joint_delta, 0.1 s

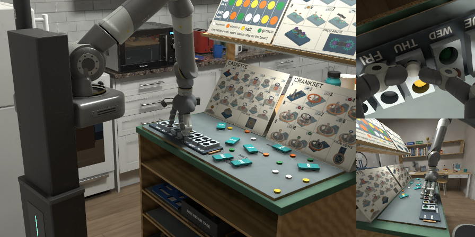R joints 22 46 25 117 -41 22 -36, 541 36 49, 7 12 -99, 49 86 14, 13, tips 0 -23 158, 30 101 174, 0 14 161, -30 100 174. Torso joints 916. Base. Camera -692 -1242 702, 65 69 -32, 73 -69 0

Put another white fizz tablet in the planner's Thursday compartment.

R500498502500501503499503t500498500i500501500m500502500r500500500
